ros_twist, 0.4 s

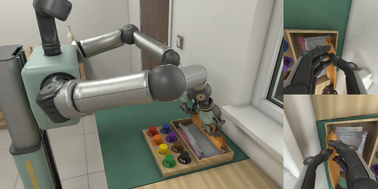R 684 -219 126, 42 0 -91, -91 1 -42, 0, tips 0 -3 142, 23 2 144, 0 14 148, -23 2 144. L 666 -34 130, 43 0 -90, 90 -1 43, 0, tips 0 3 142, 23 -10 143, 0 -13 148, -23 -2 144. Base. Camera 166 -887 721, 23 86 -46, 96 -27 -2

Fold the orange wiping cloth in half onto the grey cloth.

right_twist: {linear: {x: -0.060, y: 0.000, z: -0.060}, angular: {x: 0.00, y: 0.02, z: 0.00}}
right_gripper: {position: 0.001}
right_thumb: {thumb_x: 0.000, thumb_y: 0.000, thumb_z: 0.000}
right_index: {index_x: 0.000, index_y: 0.000, index_z: 0.000}
right_middle: {middle_x: 0.000, middle_y: 0.000, middle_z: 0.000}
right_ring: {ring_x: 0.000, ring_y: 0.000, ring_z: 0.000}
left_twist: {linear: {x: -0.054, y: 0.000, z: -0.056}, angular: {x: 0.00, y: 0.00, z: 0.00}}
left_gripper: {position: 0.000}
left_thumb: {thumb_x: 0.000, thumb_y: 0.000, thumb_z: 0.000}
left_index: {index_x: 0.000, index_y: 0.000, index_z: 0.000}
left_middle: {middle_x: 0.000, middle_y: 0.000, middle_z: 0.000}
left_ring: {ring_x: 0.000, ring_y: 0.000, ring_z: 0.000}
cmd_vel: {linear: {x: 0.000, y: 0.000}, angular: {z: 0.000}}
